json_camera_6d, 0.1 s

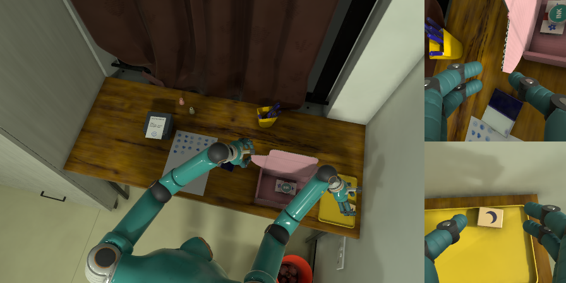R 566 250 1306, 62 55 56, -28 82 -50, 65, tips 0 -41 145, 12 40 146, -12 40 146. L 146 44 1292, 53 2 85, 1 100 -3, 29, tips 0 24 145, 12 -23 146, -12 -23 146. Base. Camera 2242, -4 -43 -90
{"right": {"position": [0.566, 0.250, 1.306], "rotation": [0.732, -0.154, -0.663, -0.281, 0.819, -0.501], "gripper": 0.065, "thumb": [0.000, -0.041, 0.145], "index": [0.012, 0.040, 0.146], "middle": [-0.012, 0.040, 0.146]}, "left": {"position": [0.146, 0.044, 1.292], "rotation": [0.847, -0.022, -0.532, 0.006, 0.999, -0.033], "gripper": 0.029, "thumb": [0.000, 0.024, 0.145], "index": [0.012, -0.023, 0.146], "middle": [-0.012, -0.023, 0.146]}, "base": [0.000, 0.000, 0.000]}

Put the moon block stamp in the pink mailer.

{"right": {"position": [0.569, 0.256, 1.317], "rotation": [0.732, -0.156, -0.663, -0.279, 0.819, -0.501], "gripper": 0.065, "thumb": [0.000, -0.041, 0.145], "index": [0.012, 0.041, 0.146], "middle": [-0.012, 0.041, 0.146]}, "left": {"position": [0.146, 0.044, 1.292], "rotation": [0.847, -0.022, -0.532, 0.006, 0.999, -0.033], "gripper": 0.030, "thumb": [0.000, 0.025, 0.146], "index": [0.012, -0.023, 0.147], "middle": [-0.012, -0.023, 0.147]}, "base": [0.000, 0.000, 0.000]}
